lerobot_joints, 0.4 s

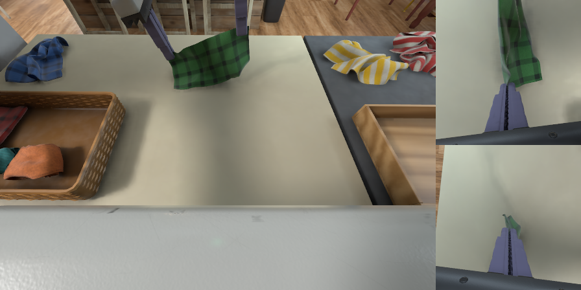R joints 118 -1 -112 50 -66 94 -44, 580 -56 930, 13 -16 -98, -99 1 -13, 2. L joints 104 27 -101 63 112 -79 -56, 608 138 849, 9 -26 -96, -99 1 -10, 2. Torso joints 193. Base. Head 0 60. Camera 137 0 1145, 50 0 -87, 0 -100 0
{"right_j1.pos": 118.4, "right_j2.pos": -0.8, "right_j3.pos": -112.3, "right_j4.pos": 49.9, "right_j5.pos": -66.1, "right_j6.pos": 93.8, "right_j7.pos": -43.9, "right_grip.pos": 2, "left_j1.pos": 104.1, "left_j2.pos": 26.6, "left_j3.pos": -100.7, "left_j4.pos": 63.1, "left_j5.pos": 112.2, "left_j6.pos": -78.8, "left_j7.pos": -56.4, "left_grip.pos": 2, "t1.pos": 192.6, "forward.pos": 0.0, "left.pos": 0.0, "turn_left.pos": 0.0, "pan.pos": 0.0, "tilt.pos": 59.9}

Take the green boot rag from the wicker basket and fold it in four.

{"right_j1.pos": 117.8, "right_j2.pos": -1.7, "right_j3.pos": -112.7, "right_j4.pos": 48.5, "right_j5.pos": -66.7, "right_j6.pos": 93.5, "right_j7.pos": -44.4, "right_grip.pos": 0, "left_j1.pos": 102.7, "left_j2.pos": 26.0, "left_j3.pos": -100.1, "left_j4.pos": 60.8, "left_j5.pos": 112.1, "left_j6.pos": -78.0, "left_j7.pos": -57.8, "left_grip.pos": 0, "t1.pos": 192.6, "forward.pos": -0.2, "left.pos": 0.0, "turn_left.pos": 0.0, "pan.pos": -0.1, "tilt.pos": 59.9}
